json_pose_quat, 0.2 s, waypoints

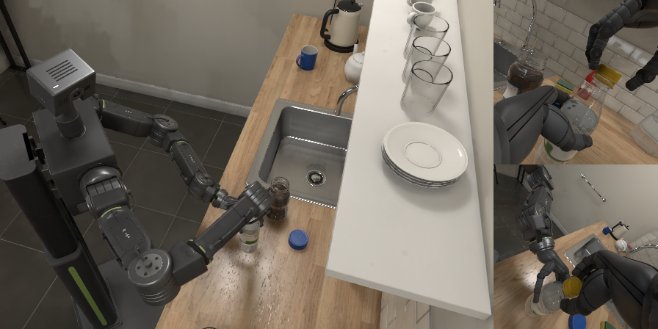R 426 -356 216, -1 0 -100, 53 85 -1, 43, tips 13 12 104, 18 67 106, 3 67 105, -11 67 102, -23 69 92. L 429 -358 120, -8 -94 -34, -100 9 0, 53, tips 13 -10 105, 18 -76 107, 3 -75 105, -10 -75 102, -22 -73 92. Camera 60 -933 1184, 34 57 -75, 88 -48 4
{"right": {"position": [0.426, -0.356, 0.216], "rotation": [0.003, -0.276, -0.961, 0.002], "gripper": 0.043, "thumb": [0.013, 0.012, 0.104], "index": [0.018, 0.067, 0.106], "middle": [0.003, 0.067, 0.105], "ring": [-0.011, 0.067, 0.102], "little": [-0.023, 0.069, 0.092]}, "left": {"position": [0.429, -0.358, 0.120], "rotation": [0.422, 0.553, -0.605, 0.388], "gripper": 0.053, "thumb": [0.013, -0.010, 0.105], "index": [0.018, -0.076, 0.107], "middle": [0.003, -0.075, 0.105], "ring": [-0.010, -0.075, 0.102], "little": [-0.022, -0.073, 0.092]}}

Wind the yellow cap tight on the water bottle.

{"right": {"position": [0.428, -0.355, 0.216], "rotation": [0.001, -0.092, -0.996, -0.002], "middle": [0.003, 0.068, 0.105], "ring": [-0.011, 0.066, 0.102]}, "left": {"position": [0.430, -0.358, 0.118], "rotation": [0.423, 0.554, -0.604, 0.387], "gripper": 0.038, "thumb": [0.012, -0.045, 0.095], "index": [0.017, -0.068, 0.108], "middle": [0.003, -0.060, 0.103], "ring": [-0.010, -0.066, 0.102], "little": [-0.022, -0.072, 0.092]}}
